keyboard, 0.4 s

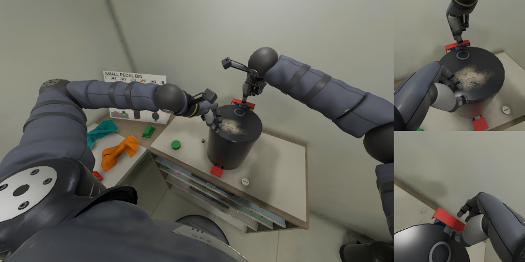R 207 352 464, 0 100 -1, 43 0 90, 19, tips 15 23 125, 15 70 125, 7 44 74, -10 40 66, -22 39 59. L 78 365 317, 45 86 -22, -45 1 -89, 5, tips 15 -32 124, 15 -61 126, 7 -43 75, -10 -40 66, -22 -39 59. Base. Camera 635, 0 77 63, 100 0 0

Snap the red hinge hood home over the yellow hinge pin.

R> x10 thumb 0 4 0 index 0 -5 0
